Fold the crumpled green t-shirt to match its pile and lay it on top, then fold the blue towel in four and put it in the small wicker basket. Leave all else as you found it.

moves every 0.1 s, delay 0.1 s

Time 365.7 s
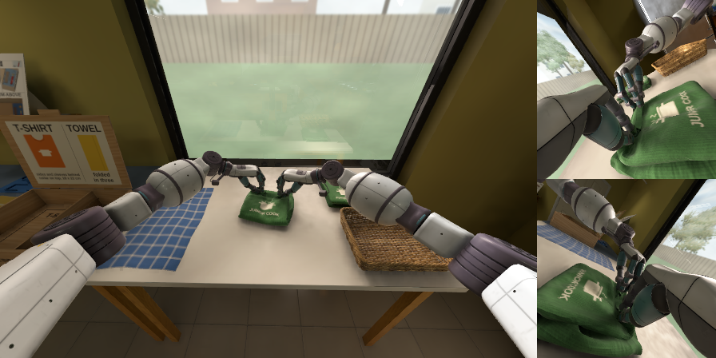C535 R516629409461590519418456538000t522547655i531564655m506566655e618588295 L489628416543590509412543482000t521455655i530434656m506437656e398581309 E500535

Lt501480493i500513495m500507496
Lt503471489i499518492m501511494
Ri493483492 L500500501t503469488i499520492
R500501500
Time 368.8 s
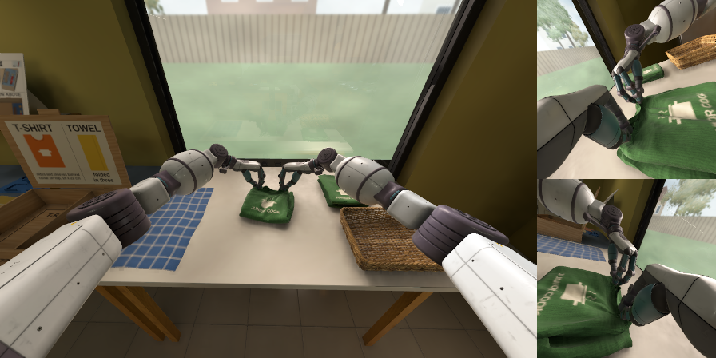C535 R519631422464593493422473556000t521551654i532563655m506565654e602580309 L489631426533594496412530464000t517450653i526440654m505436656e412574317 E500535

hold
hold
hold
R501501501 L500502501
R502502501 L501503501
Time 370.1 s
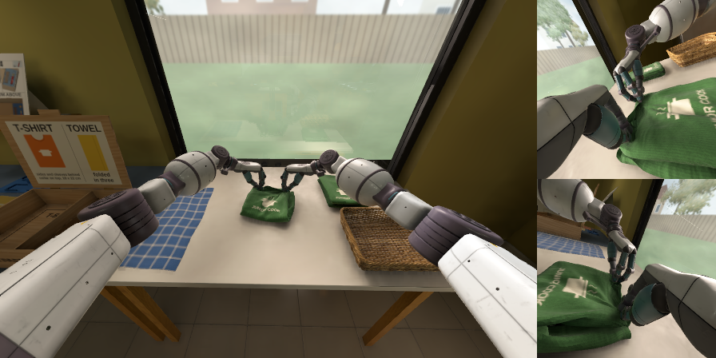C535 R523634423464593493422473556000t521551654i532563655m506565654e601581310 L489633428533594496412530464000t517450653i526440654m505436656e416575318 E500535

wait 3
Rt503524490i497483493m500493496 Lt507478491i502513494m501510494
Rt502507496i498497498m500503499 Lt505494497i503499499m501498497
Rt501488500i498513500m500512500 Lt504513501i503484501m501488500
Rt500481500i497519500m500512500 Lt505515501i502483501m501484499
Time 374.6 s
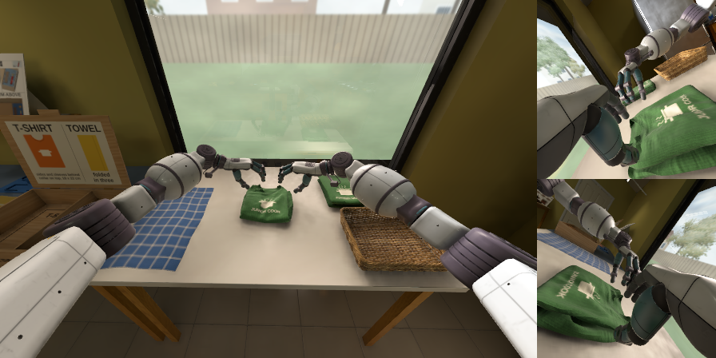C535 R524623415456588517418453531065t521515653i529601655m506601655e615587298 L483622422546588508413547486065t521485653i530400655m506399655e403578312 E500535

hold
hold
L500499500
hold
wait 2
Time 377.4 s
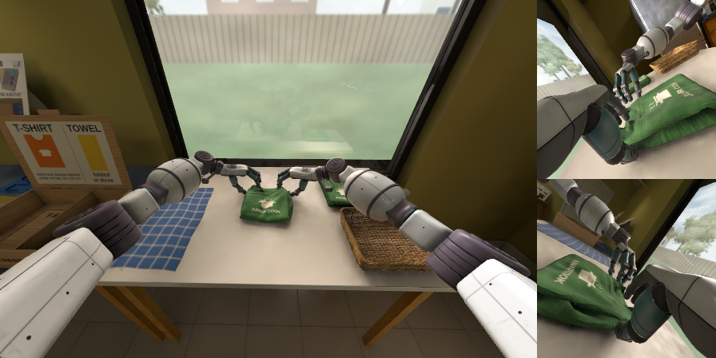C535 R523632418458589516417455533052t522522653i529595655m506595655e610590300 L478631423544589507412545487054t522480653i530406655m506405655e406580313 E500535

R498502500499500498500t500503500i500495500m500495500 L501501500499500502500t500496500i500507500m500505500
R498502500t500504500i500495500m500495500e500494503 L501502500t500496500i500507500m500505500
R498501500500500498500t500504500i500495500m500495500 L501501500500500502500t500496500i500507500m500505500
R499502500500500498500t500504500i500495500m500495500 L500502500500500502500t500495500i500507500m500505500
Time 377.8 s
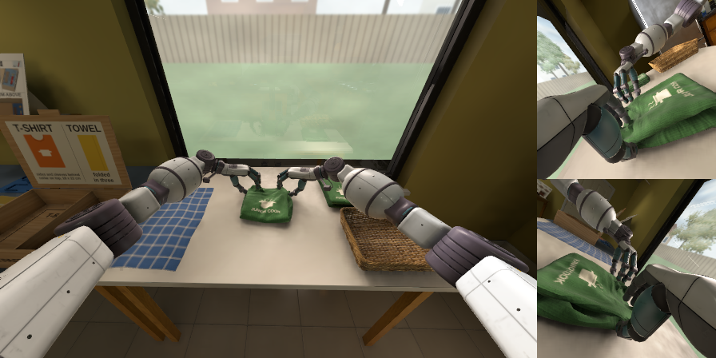C535 R522633418461591516416458534042t522526653i529589655m506589655e610588301 L478632423542590506410543487042t522475653i530415655m506411655e406579313 E500535

R498501500499500498500t500504500i500495500m500495500 L501501500500500502500t500495500i500507500m500505500
R498501500t500504500i500495500m500495500 L501501500500500502500t500495500i500507500m500505500
R498502500499500498500t500505500i500495500m500495500 L501501500500500502500t499495500i500507500m500505500
R498502500t500505500i500495500m500494500 L501502500499500502500t499494500i500507500m500505500
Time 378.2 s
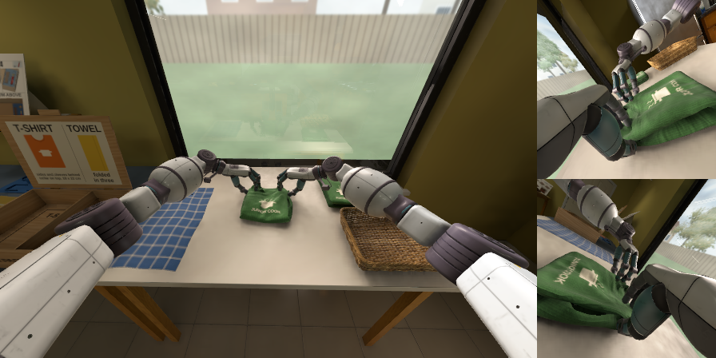C535 R521634418463592515415460534032t522530653i529582655m506583655e609587302 L479633423539592506409540487029t522470654i530423655m506418655e407578314 E500535

R497501501499500498500t499505500i500495500m500494500 L502502500499500502500t500494500i500507500m500505500
R498502500t499505500i500495500m500494500 L501501500500500502500t500494500i500507500m500505500
R498501500500500498500t500505500i500495500m500494500 L501501500500500502500t500494500i500507499m500505500
R499502500500500498500t500505500i501495500m500494500 L501502500500500502500t500494500i500508499m500505500
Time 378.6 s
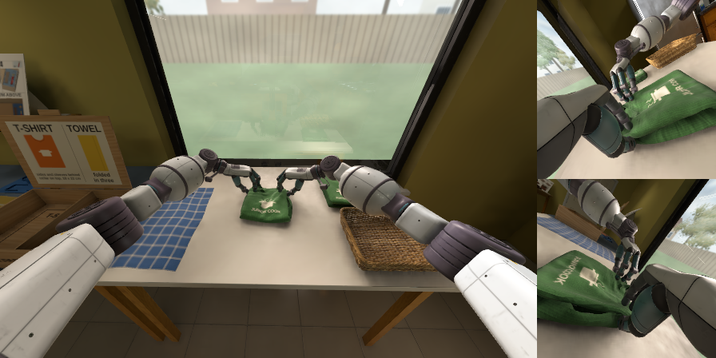C535 R520634418465593514414463535021t521536654i529577655m506576655e608587303 L479633423537593505408537487017t521464654i530430655m506423655e407578314 E500535

R498501500499500498500t500506500i501495500m500494500 L502502500500500502500t500494500i500507499m500505500
R498502500t500506500i500494500m500494500 L501502500t500494500m500505500
R497501500499500498500t500506500i500494500m500494500 L501502500500500502500t500493500m500506500
R498502500t500506500i500494500m500494500 L501502500499500502500t500492499m500506500
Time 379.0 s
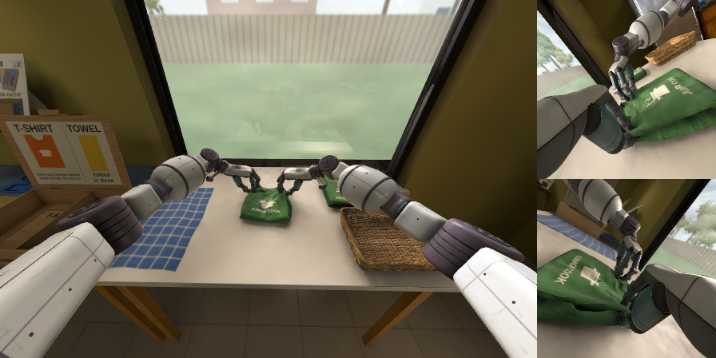C535 R520635418468594513413465535008t521542654i530571655m506569655e608586304 L479634423535594505407535487005t521459654i530437655m506429655e407577315 E500535

R498501500500500498500t500506499i500494499m500494499 L501502500499500502500t500497499m500506500
R498502500499500498500t500507499i500493499m500494499 L502503501500500502500m500506500
R498502501t500508498i500495498m500497498 L501503501500500502500t500495499m500502499
R498503500499500499500t501518495i499489496m500494497 L500503500t501485496i499510496m500503497
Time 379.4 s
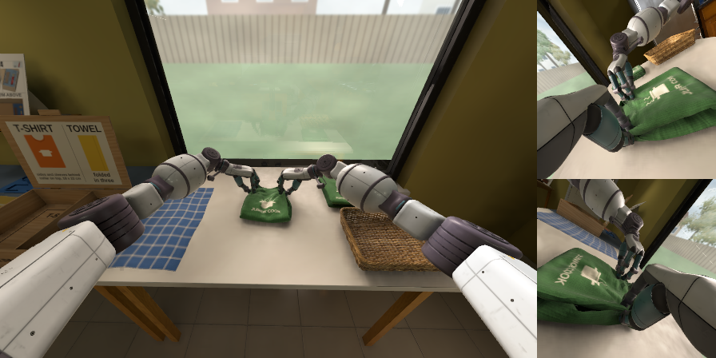C535 R519635418471595512412468535001t521544654i530567656m506564656e607585305 L480635423531595505406532487002t521458654i530436655m506435656e408576316 E500535

R499502500t503528490i499483493m501490495 Lt502475492i499516494m501506496
Rt503531488i499480492m501489494 Lt503469488i499521491m501509495
Li499521491m501508496
hold
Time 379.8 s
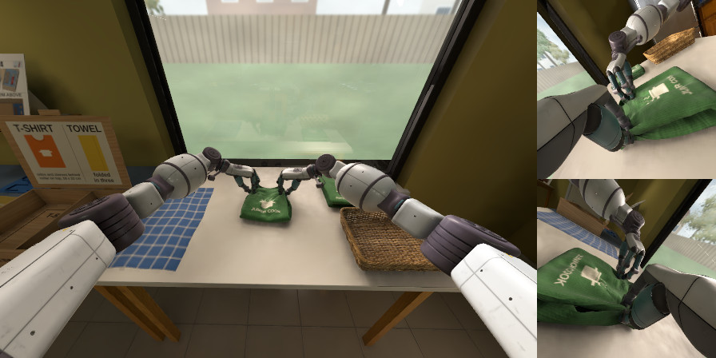C535 R519636418471595511412469536000t522545654i534564655m506564655e607584305 L480635423531595504406531487000t521456654i529436655m506437654e408576315 E500535

Ri494484493
hold
hold
Ri495483492
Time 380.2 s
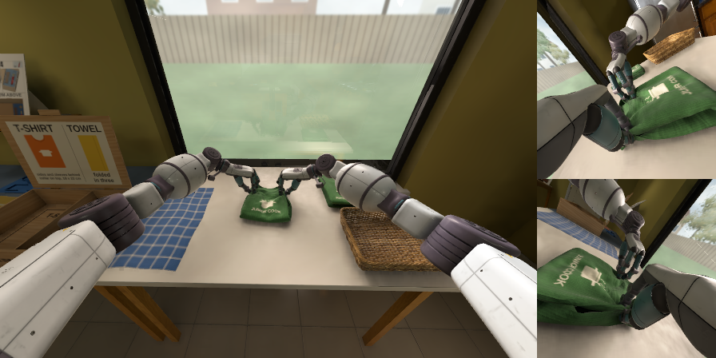C535 R519636418471595511412469536000t521546654i533564655m506563654e607584305 L480635423531595504406531487000t521455654i529436655m506437654e408576315 E500535

hold
hold
Rm501491496
hold
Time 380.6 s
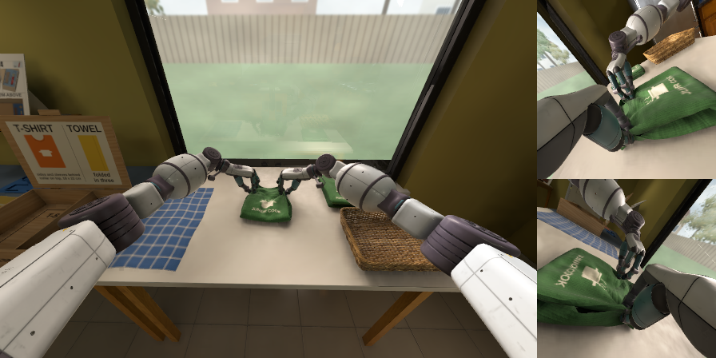C535 R519636418471595511412469536000t519546654i528565655m506562654e607584305 L480635423531595504406531487000t521455654i529436655m506437654e408576315 E500535

R500500501 L500501500
R500496500 L500497500
R500491499 L499492499
R500485497 L499485498
R500481496 L499480497
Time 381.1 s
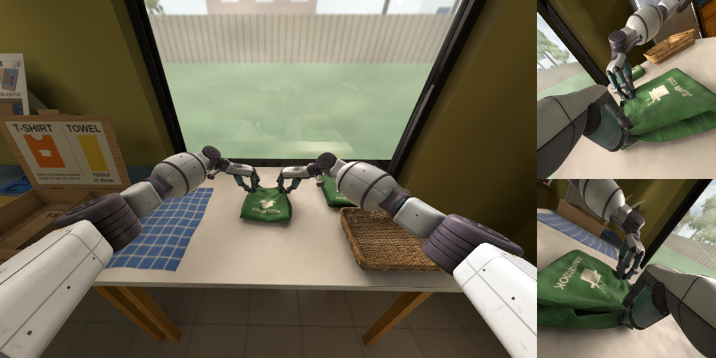C535 R519632417471595511412469536000t519546654i528565655m506562654e608583305 L480632422531595504406531486000t521455654i529436655m506437654e406575315 E500535

R500479496e509488500 L499478496e487489499
R500480497 L499481496
R500484498 L499485497
R500490499 L500490499
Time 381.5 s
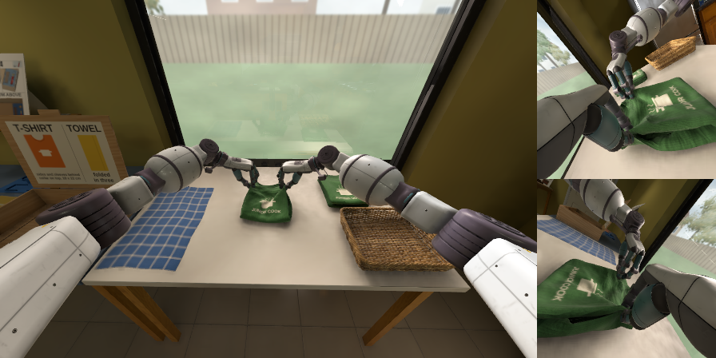C535 R519624416471595511412469536000t519546654i528565655m506562654e611579305 L480623420531595505406531487000t521455654i529436655m506437653e401571314 E500535

L499496500
R500499500
hold
hold
hold
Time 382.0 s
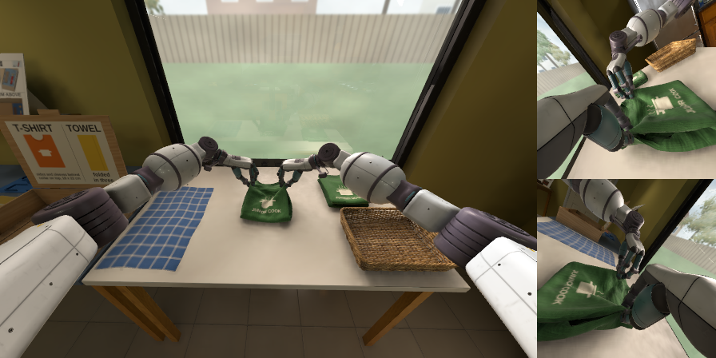C535 R519623416471595511412469536000t519546654i528565655m506562654e612578305 L479622420531595504406531486000t521455654i529436655m506437653e401571314 E500535

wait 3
R500494497502500500500 L500494498502500500500
R500487494504500500500 L499486495503499500500
R500478490505499499500 L498478490505499499500
R498473488506499499500 L498473487506499499500e472492488
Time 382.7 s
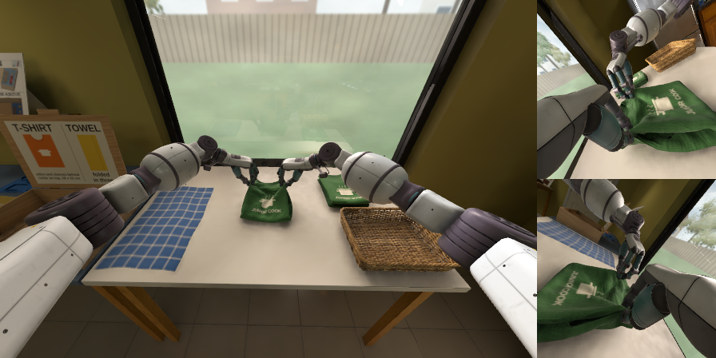C535 R519620414471595514412468535000t519546654i528565655m506562654e614577303 L479619419530595507406531487000t521455654i529436655m506437653e398570312 E500535

R499471487507499500500 L498472486507500499500e472491487
R499473486507499500500 L499472486507500499500e474492487
R500474486507499499500 L500475485507499499500e474494486
R500474485507499499500 L500474484507499499500e475493485
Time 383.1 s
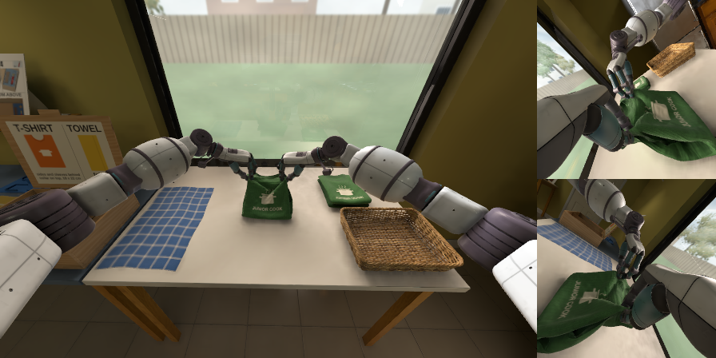C535 R518607409473593524411466530000t519546654i528565655m506562654e623573299 L479606413531593518406533489000t521455654i529436655m506437653e383566306 E500535

R500475484506498500500 L499475482506499499500e476493485
R500476482506498500500e516490490 L499475481506499499500e477492485
R500478481506498500500e516490490 L500477480506498499500e477492484
R501477481506498500500 L500476479506498499500e478492484
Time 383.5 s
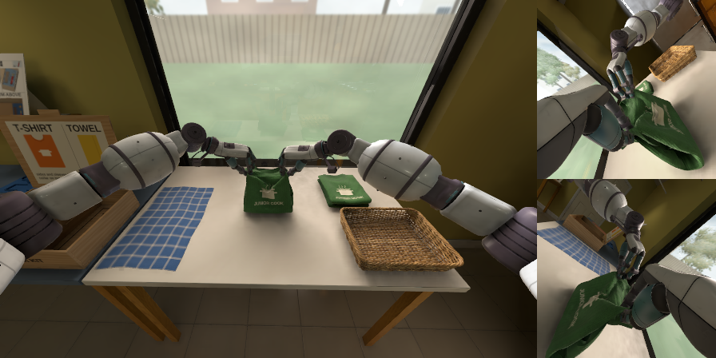C535 R518598403473591532410464525000t519546654i528565655m506562654e628569296 L478597407531591527407535491000t521455654i529435655m506437653e375564301 E500535

R501478482506498500500 L500478479506499499500e480491485
R501476483506498499500 L501477480506499499500
R501476485505497499500 L501476482505498499500
R501475487504497500500 L501475483505498499500
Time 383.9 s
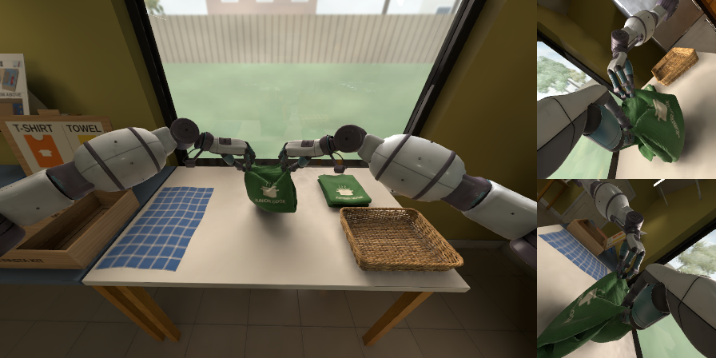C535 R519586395473587541409463518000t519546654i528565655m506562654e636565291 L479585397532587537408537491000t521455654i529435655m506437653e364558293 E500535

R502474489504497500500 L502474485504498500500
R503474490504497500500 L503474486503497500500
R503473491503497500500e506489496 L503473487503497500500e490483493
R504473492503497500500e506489497 L503474487503498500500e491483493
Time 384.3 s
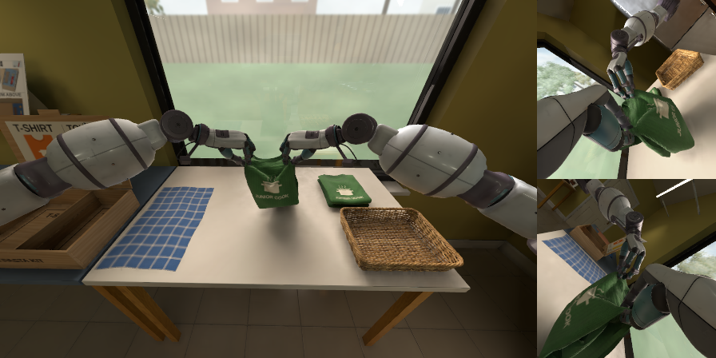C535 R519575390471585545408462512000t519546654i528565655m506562654e639561289 L480574391530585544408538490000t521455654i529435655m506437653e359552289 E500535

R503478494503497500500e504492498 L503477490503498499500
R502485495 L502485493502498500500
R501491498501499500500 L501492497
hold
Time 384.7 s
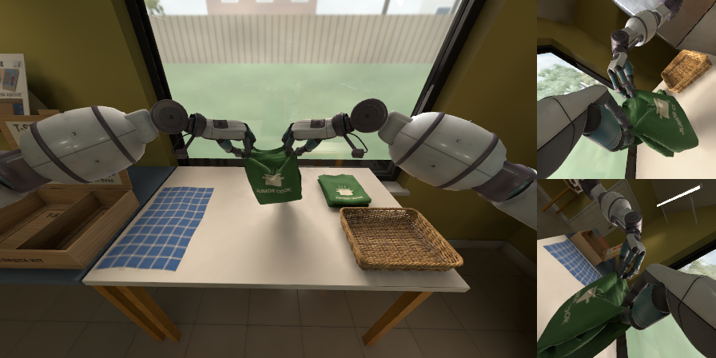C535 R521566388469583547408462508000t519546654i528565655m506562654e640558288 L481565387529583548408538489000t521455654i529435655m506437653e358548288 E500535

hold
hold
hold
hold
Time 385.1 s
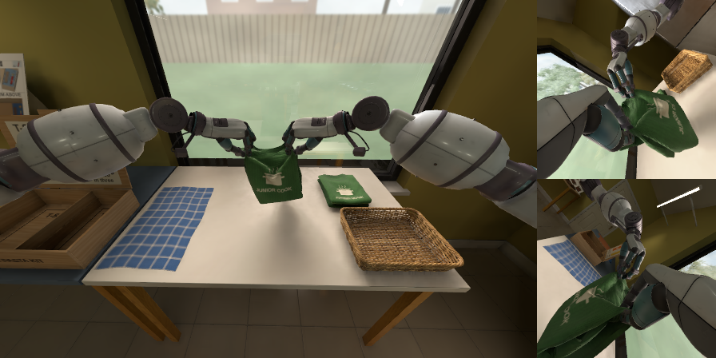C535 R521566388469583547408462507000t519546654i528565655m506562654e640559288 L481565387529583548408538489000t521455654i529435655m506437653e358548287 E500535

hold
hold
hold
hold
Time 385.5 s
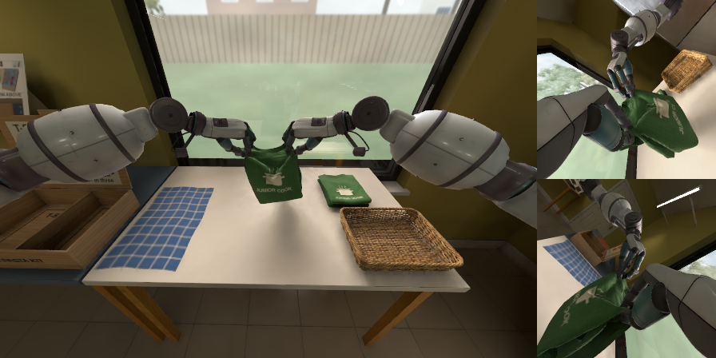C535 R521566388469583547408462507000t519546654i528565655m506562654e640559288 L481565387529583548408538489000t521455654i529435655m506437653e358548287 E500535

hold
hold
hold
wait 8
R500500508 L501500508
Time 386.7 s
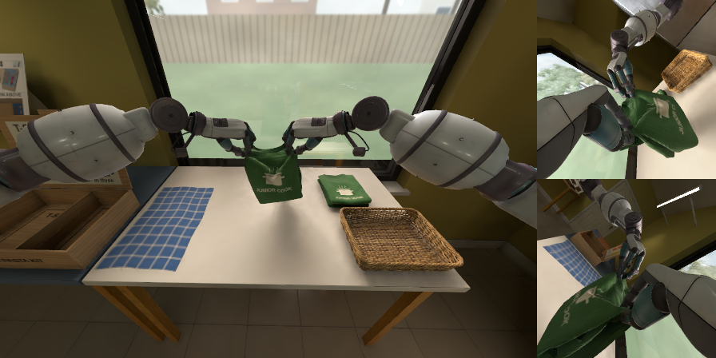C535 R521566388469583547408462507000t519546654i528565655m506562654e640559288 L481565387529583548408538489000t521455654i529435655m506437653e358548287 E500535

R500501516 L501501516500501500500
R500504525500499499500 L500504525500502500500
R501507530 L499507531500502501500
R500508528500499499500 L500508529500502501500e517505516
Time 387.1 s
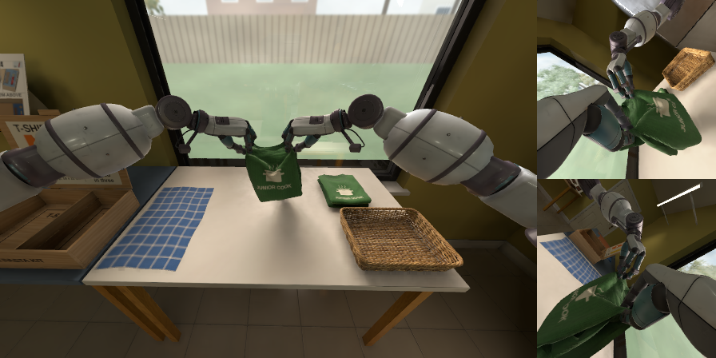C535 R521567397469583546408462506000t519546654i528565655m506562654e635560293 L481567397529583547408538491000t521455654i529435655m506437653e363551293 E500535

R500510523500499499500 L501509524501502501500e515503514
R501510515 L500510516501502501500
R500511509501500499500 L500512509501502501500
R501514503502500499500e501504498 L499515504502501501500
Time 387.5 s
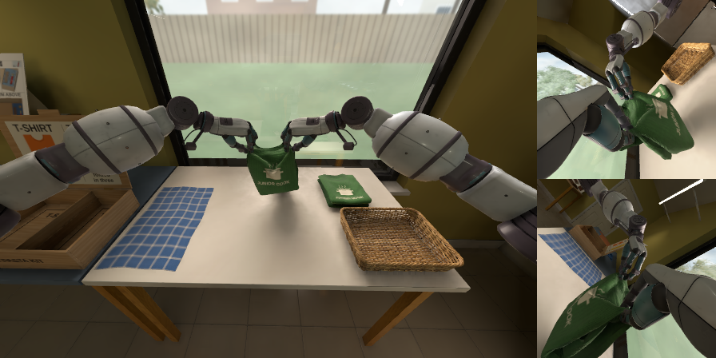C535 R521572405470583546407463505000t519546654i528565655m506562654e630563297 L481571405530583546407537494000t521455654i529435655m506438653e368553297 E500535

R500519499503500500500e504507494 L500519500503501500500
R500524497504501500500e506512491 L500524497504501500500
R500527496504501500500e505515491 L500527496504501500500
R500529494503501500500e506514490 L500529496503500500500
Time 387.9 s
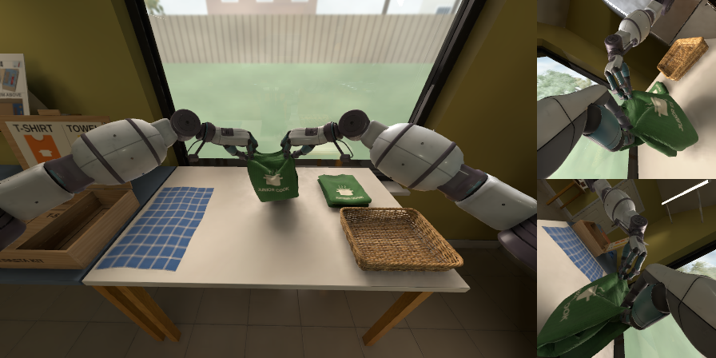C535 R521580405470581550407464504000t519546654i528565655m506562654e631565295 L481580404530581550407536497000t521455654i529435655m506438653e368557296 E500535

R500527494503500500500e506513490 L499527496503500500500
R500525493503500500500e505512491 L500525494
R500522491 L500523492501501500500
R500519488 L500519489
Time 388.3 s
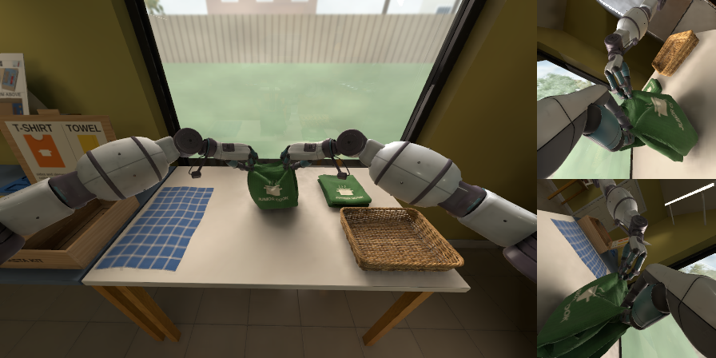C535 R521591402470579553407463503000t519546654i528565655m506562654e634571291 L481591402531579552407537499000t522455654i529435655m506438653e366563293 E500535

R500518485 L500518486
R499517482 L500516482
R500516479 L499516479e488502487
R500516477 L499516477e488500487
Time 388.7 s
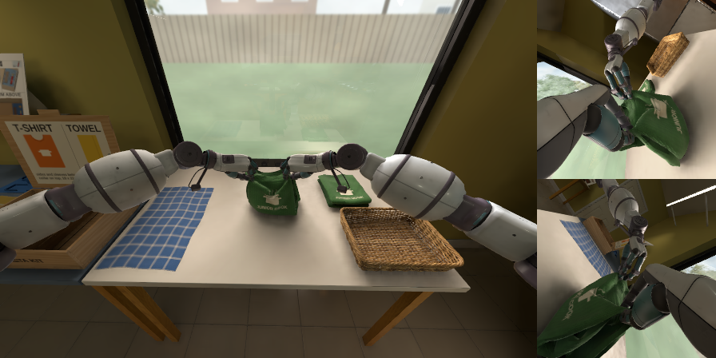C535 R521600394471579553407463503000t519546654i528565655m506562654e638575284 L481599394531579553407537499000t522455654i529435655m506438653e362567288 E500535

R499515477 L500516476
R500515478 L500515477
R499516478e510501487 L500516478
R500515479e510499488 L499515479
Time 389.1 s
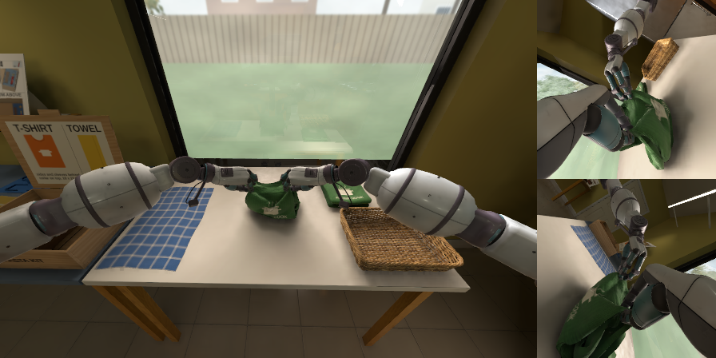C535 R521606385471579554407463503000t519546654i528565655m506562654e641577280 L481605386531579553407537499000t522455654i529435655m506438653e358568283 E500535

R500515479499500500500 L500515479
R499514480 L500514480499500500500
R499513480499500500500 L500514480498500500500
R500514479498499500500 L500514479e492498490
